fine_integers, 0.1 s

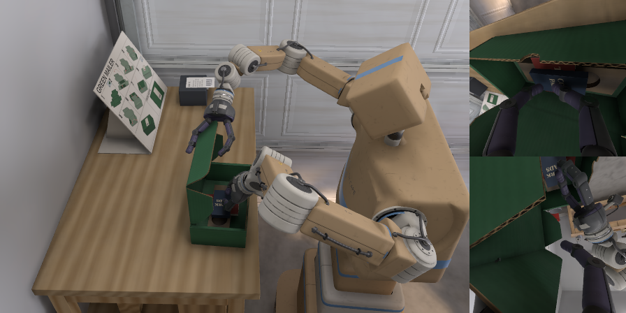R 495 -54 1039, 11 86 -50, -96 22 17, 81, tips 0 -68 147, 0 29 147. L 449 -23 886, 42 -40 -81, 17 92 -36, 13, tips 0 15 146, 0 -15 147. Base. Camera 352 833 1825, 6 -74 -67, -100 -9 1
49481,-5397,103857,-13172,18361,9508,8064,0,-6790,14744,0,2934,14665,44903,-2321,88631,1166,26157,-5502,1331,0,1481,14557,0,-1511,14656,0,0,0

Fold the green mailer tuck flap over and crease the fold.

49443,-5273,103146,-13067,18416,9758,8222,0,-6790,14844,0,2868,14665,44889,-2304,88248,1145,26210,-5523,2055,0,2217,14828,0,-1497,14660,-7,4,-1
